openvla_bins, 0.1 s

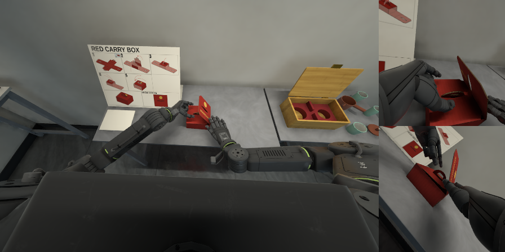R 121 45 621, -9 11 99, -21 -97 9, 25, tips 47 87 63, 22 120 82, 4 129 86, -15 121 82, -33 103 71. L 13 -73 613, 82 23 53, 5 88 -47, 37, tips 13 -11 105, 13 -84 106, 5 -36 62, -9 -34 55, -18 -33 50. Base. Camera 1377, 0 -47 -88

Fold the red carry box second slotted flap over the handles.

128 128 128 128 128 128 77 128 128 128 128 128 128 128 128 128 128 128 128 128 128 128 129 129 130 128 128 128 112 128 128 128 128 128 128 128 128 128 128 128 128 128 128 128 128 128 128
